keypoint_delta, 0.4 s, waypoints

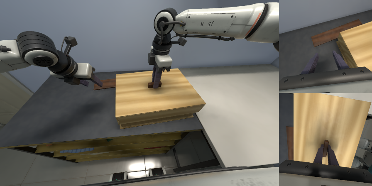R 80 324 354, -1 100 0, 17 0 -99, 17. L -236 321 354, 1 87 50, 100 0 -3, 62. Base. Camera 472, 0 74 67, 100 0 0

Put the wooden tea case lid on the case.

R499509500501501492498501509 L500500500500500500500500500 B500500500
